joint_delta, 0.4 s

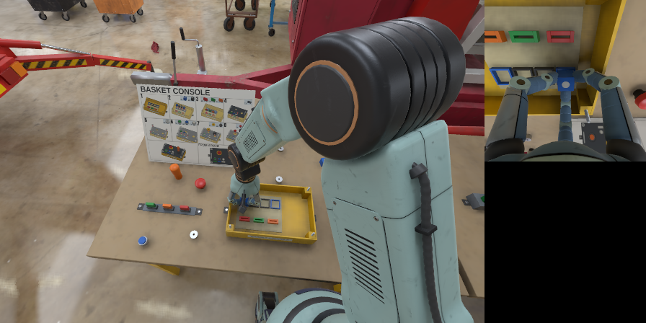R joints -33 32 118 -4 27 -24, 344 238 41, -3 1 -100, 50 87 -1, 22, tips 0 -19 145, 19 10 145, -14 9 145. Torso joints 310. Base. Camera 40 216 702, 57 6 -82, 10 -100 0

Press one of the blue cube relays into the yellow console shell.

R501512497498492502485t500522488i472485481m525485481 B500500500
